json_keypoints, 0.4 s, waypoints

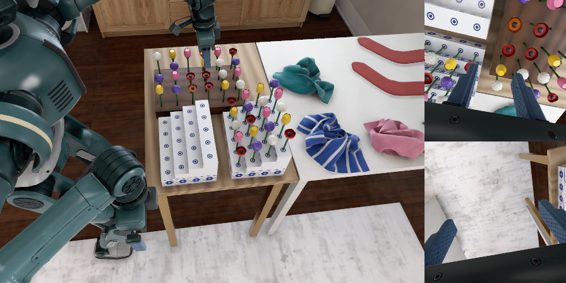R 314 -363 319, 0 0 -100, 0 100 0, 110. L 507 147 295, 8 -1 -100, -2 100 -1, 45. Base. Camera 418 -599 945, 9 55 -83, 99 -11 3
{"right": {"points": [314.3, -363.4, 438.6, 314.4, -428.3, 318.5, 314.3, -298.3, 318.6]}, "left": {"points": [497.9, 147.4, 414.5, 506.6, 179.4, 294.6, 507.6, 114.2, 295.0]}, "base": [0.0, 0.0, 0.000]}

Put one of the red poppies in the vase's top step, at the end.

{"right": {"points": [314.5, -363.3, 438.5, 314.6, -428.3, 318.5, 314.5, -298.3, 318.5]}, "left": {"points": [506.0, 180.2, 364.8, 521.9, 212.2, 245.7, 522.8, 147.0, 246.1]}, "base": [-0.2, 0.2, 0.000]}
